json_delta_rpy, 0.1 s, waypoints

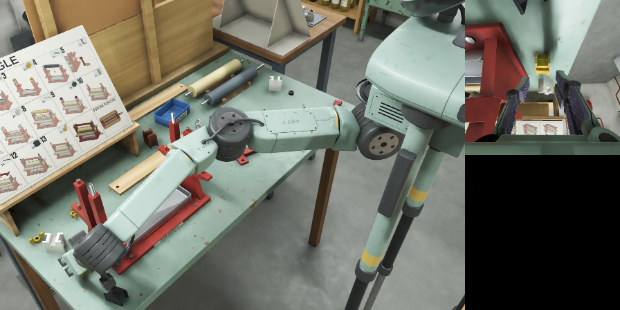R 598 631 67, 64 -5 -77, 7 100 0, 48. Base. Camera -60 851 928, 49 -56 -67, -75 -66 0

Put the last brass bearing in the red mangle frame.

{"arm": {"position": {"x": -1.6, "y": 0.3, "z": -16.1}}, "base": {"forward": -0.1, "left": -0.4, "turn_left": 0.0}}
